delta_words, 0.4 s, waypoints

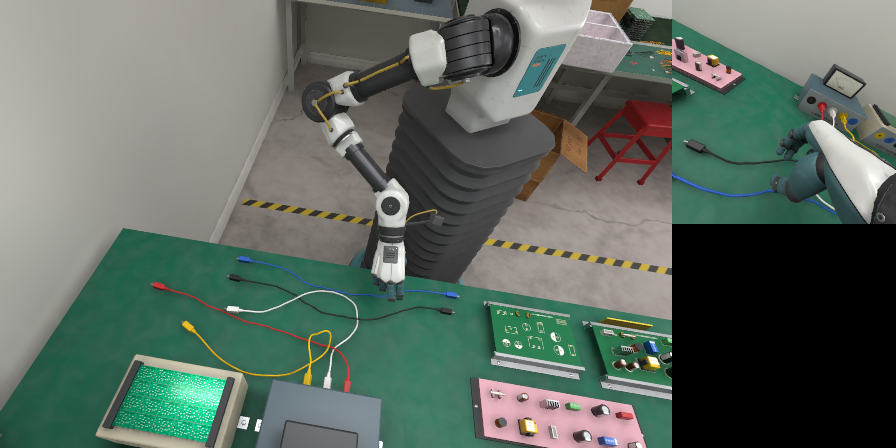R 215 787 422, 21 97 -9, -19 -5 -98, 28, tips 15 26 124, 24 69 126, 6 68 125, -10 40 66, -21 39 60. Base. Camera 870, 6 78 62, 100 -8 0

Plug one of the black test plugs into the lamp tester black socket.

R down 1 tipaway 0 open 1t499501500i500500500m500500500r500500499l500500500 B558582503
